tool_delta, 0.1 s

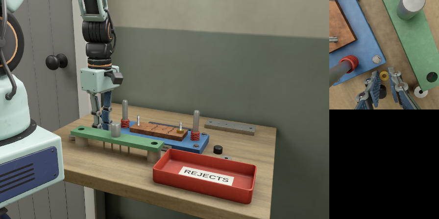R -171 331 801, 0 100 0, -52 0 -86, 19. Base. Camera 355, 1 31 95, 100 -3 0

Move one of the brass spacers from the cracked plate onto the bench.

R500500501500500500517
